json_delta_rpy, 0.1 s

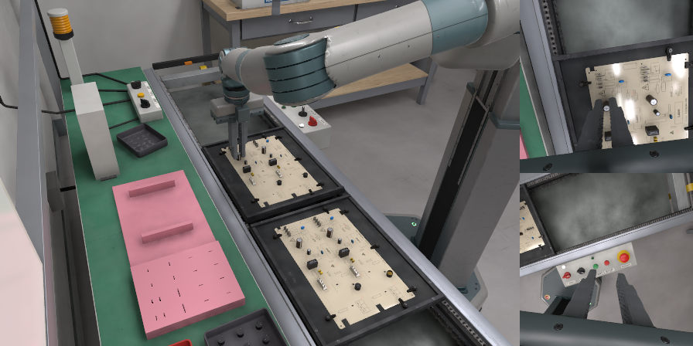R 516 -258 286, 0 0 -100, 2 -100 0, 36. L 599 118 11, 0 0 -100, -88 -48 0, 11. Base. Camera 491 1034 662, 4 -79 -62, -100 -6 1

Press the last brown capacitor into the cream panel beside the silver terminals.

{"left": {"position": {"x": 0.1, "y": 0.1, "z": 0.6}, "grip": 0.07}}
